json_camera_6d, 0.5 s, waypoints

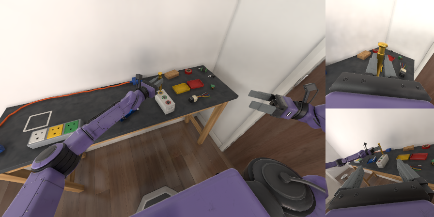R 379 -40 487, -87 -33 37, 49 -51 71, 94. L -19 -162 667, 61 -60 52, 79 47 -39, 19. Camera 575, 0 -65 -76
{"right": {"position": [0.379, -0.040, 0.487], "rotation": [0.046, -0.797, -0.602, 0.492, -0.507, 0.708], "gripper": 0.094}, "left": {"position": [-0.019, -0.162, 0.667], "rotation": [0.010, -0.653, -0.757, 0.794, 0.465, -0.390], "gripper": 0.019}}

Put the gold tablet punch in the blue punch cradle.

{"right": {"position": [0.378, -0.040, 0.487], "rotation": [0.045, -0.797, -0.603, 0.492, -0.507, 0.707], "gripper": 0.094}, "left": {"position": [-0.088, -0.141, 0.664], "rotation": [0.095, -0.903, -0.420, 0.975, 0.169, -0.143], "gripper": 0.000}}
